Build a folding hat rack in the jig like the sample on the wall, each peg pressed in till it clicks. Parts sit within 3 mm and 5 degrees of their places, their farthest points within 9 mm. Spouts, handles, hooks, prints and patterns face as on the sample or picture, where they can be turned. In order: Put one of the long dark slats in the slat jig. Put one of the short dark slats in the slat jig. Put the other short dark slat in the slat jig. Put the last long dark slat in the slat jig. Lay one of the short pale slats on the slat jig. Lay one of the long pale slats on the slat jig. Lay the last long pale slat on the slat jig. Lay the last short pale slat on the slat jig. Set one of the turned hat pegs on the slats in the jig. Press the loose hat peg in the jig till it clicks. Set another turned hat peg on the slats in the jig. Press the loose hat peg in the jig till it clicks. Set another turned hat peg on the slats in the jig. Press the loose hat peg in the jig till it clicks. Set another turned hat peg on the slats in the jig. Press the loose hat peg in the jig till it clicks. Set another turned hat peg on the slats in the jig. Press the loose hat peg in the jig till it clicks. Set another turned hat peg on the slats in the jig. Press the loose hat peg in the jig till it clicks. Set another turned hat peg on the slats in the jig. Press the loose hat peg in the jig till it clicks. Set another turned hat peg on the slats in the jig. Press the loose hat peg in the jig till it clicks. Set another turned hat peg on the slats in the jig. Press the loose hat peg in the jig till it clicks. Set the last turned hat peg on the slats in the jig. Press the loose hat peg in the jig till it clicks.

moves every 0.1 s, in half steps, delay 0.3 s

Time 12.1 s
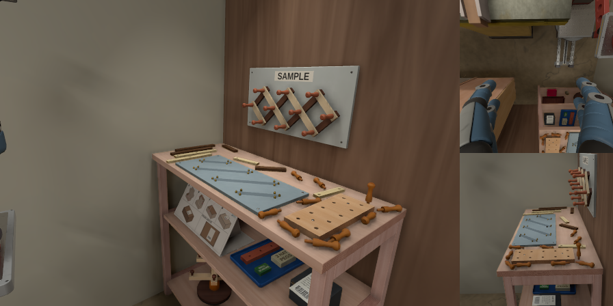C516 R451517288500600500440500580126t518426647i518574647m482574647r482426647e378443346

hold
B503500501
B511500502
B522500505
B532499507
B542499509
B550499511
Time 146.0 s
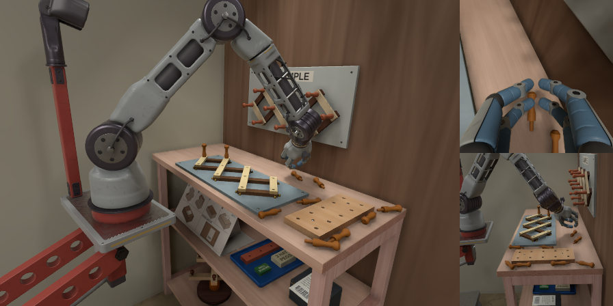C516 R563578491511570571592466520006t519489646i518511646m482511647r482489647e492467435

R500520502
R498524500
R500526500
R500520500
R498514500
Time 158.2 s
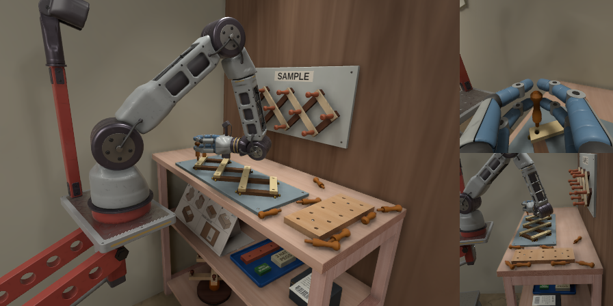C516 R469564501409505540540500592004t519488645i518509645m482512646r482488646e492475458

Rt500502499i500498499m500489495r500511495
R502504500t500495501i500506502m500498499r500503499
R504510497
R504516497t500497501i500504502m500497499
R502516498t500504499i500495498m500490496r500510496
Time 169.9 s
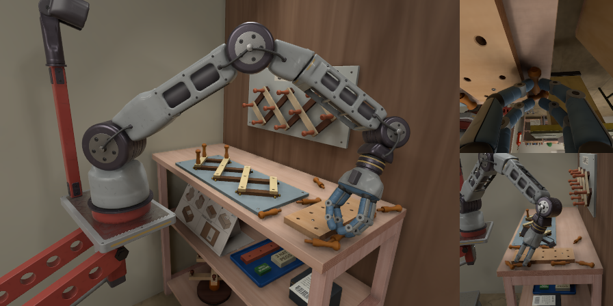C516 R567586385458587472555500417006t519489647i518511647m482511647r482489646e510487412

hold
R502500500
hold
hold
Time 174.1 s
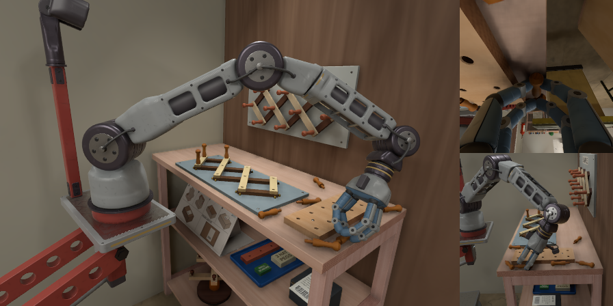C516 R569588384451582470552500415007t518489646i518512646m482505644r482494644e516496413

R482466527513488506500
R469468547522480511500
R452474570533472517500
R439484589542464522500
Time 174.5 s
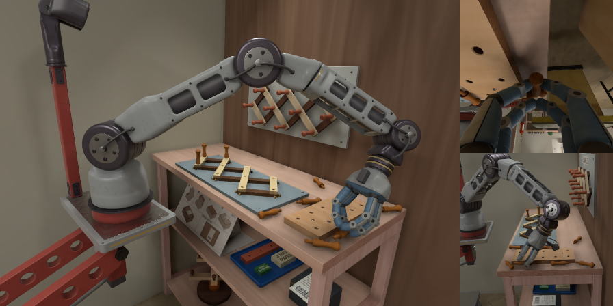C516 R568583386450582471555503416008t518488646i518512646m482506645r482493645e513491414

R431488600548460521500t500507497m500495497r500505498
R430488604550458520500t500508497i500488495m500493497r500507497
R430488604552458520500t500510496i500486494m500491496r500509496
R428490605555458517500t500511495i500484493m500489495r500510495
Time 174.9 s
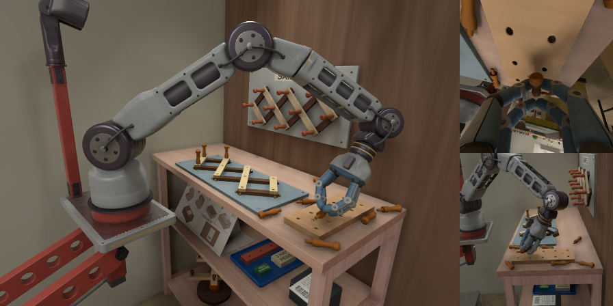C516 R559578400447582479568527432008t518488646i518512646m482506645r482493645e509484418

R428488605557458515500t500512495i500482492m500488494r500512494
R428488607557458513500t500513494i500481491m500486493r500514493
R430490604556460511500
R430490604556460509500
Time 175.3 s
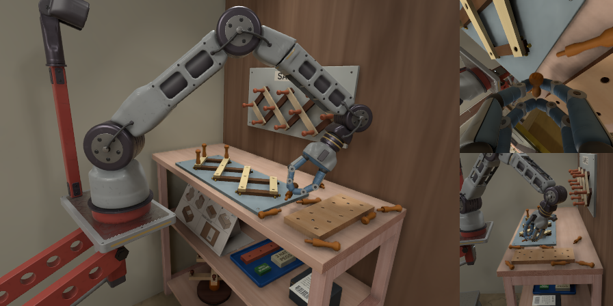C516 R544576424441580492579555473007t518489646i518512646m482505644r482494644e501475425

R430490606558462507500i500481491
R428490607559462505500
R428490605561464502500
R430490604561464502500
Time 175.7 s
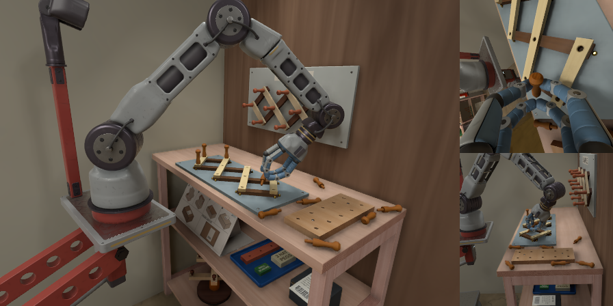C516 R526573450435575507574561529007t518489646i518512646m482505644r482494644e493468435

R430490604561464500500
R432492604561466498500
R438496593556472497500
R447502577548478496500
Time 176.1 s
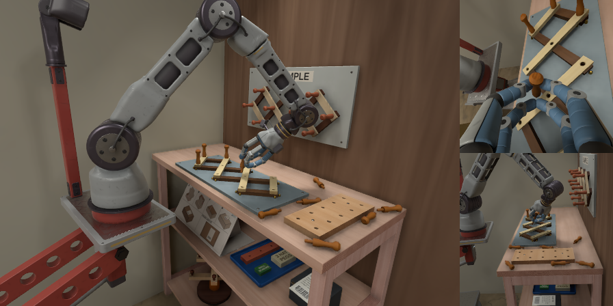C516 R511571473430569520559539571007t518489646i518512646m482505644r482494644e487464442

R464506554534486497500
R479510534520492497500
R490508514510496498500t500511495i500484492m500489494r500511495
R497504505t500506498i500489496m500495498r500505498
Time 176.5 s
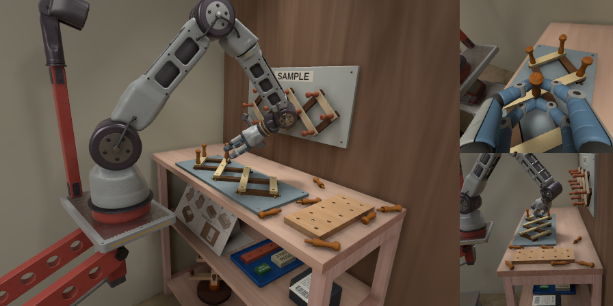C516 R499570493427561530543506590007t518489646i518512646m482505644r482494644e484464449

Rt500505498i500492497m500497499r500503499
hold
Rm500496498
hold
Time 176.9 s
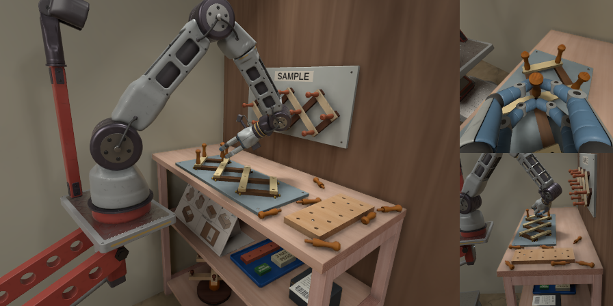C516 R497572496427560532540500591007t518488646i518512646m482505645r482494644e484464450

hold
R502506498
R502512498
R502516498500500498500
R500518498
R500518500
R500516500
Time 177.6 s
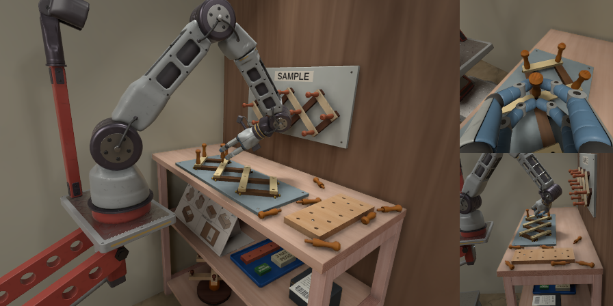C516 R497573495427560532541500591008t518488647i518512646m482506645r482493645e485465450

R500514500
R500514500
R500510500
R500508500
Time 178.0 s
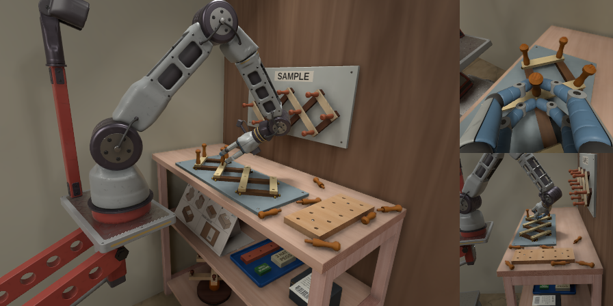C516 R497577495427561532540500591008t518488647i518512646m482506645r482493645e487467451

hold
Rt500507497i500489495m500494497r500506497
Rt500509496i500487494m500492496r500508496
Rt500510496i500485494m500490496r500509496
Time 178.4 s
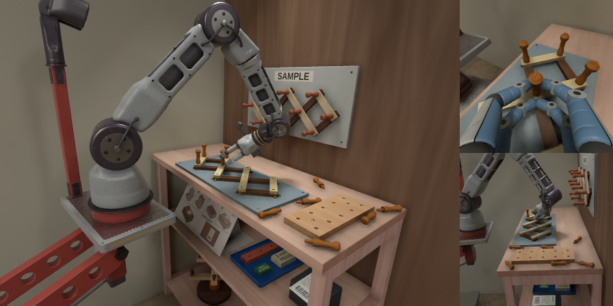C516 R497579495427561532541500591008t518488646i518512646m482506645r482493645e488468451

Rt500508497i500488496m500492497r500508497
Rt500503499i500496499m500497499r500502499
Rt500499500i500501500m500501500r500499500
Rm500501500
Rt500499500i500501500m500501500r500499500
Rt500499500m500501500r500499500
Rt500497500i500503500m500503500r500497500
Rt500495500i500506500m500508501r500493501
Ri500505500m500509501r500492501
Ri500502500m500508501
Rr500496501
